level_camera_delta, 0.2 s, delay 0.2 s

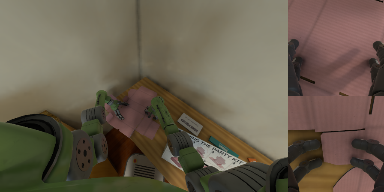R 70 836 397, -12 99 7, -84 -14 52, 49, tips 19 -32 132, 18 33 132, -18 33 132, -18 -33 132. L -184 813 423, 61 78 -14, -21 -1 -98, 126, tips 18 74 146, 18 -74 146, -18 -74 147, -18 75 147. Base. Camera 839, 0 80 60, 100 0 0

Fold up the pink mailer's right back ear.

R492502505500500500501t500499500i500500500m500501500r500500500 L503511495501500498500t500500501i500500500m500517504r500478507 B500500500
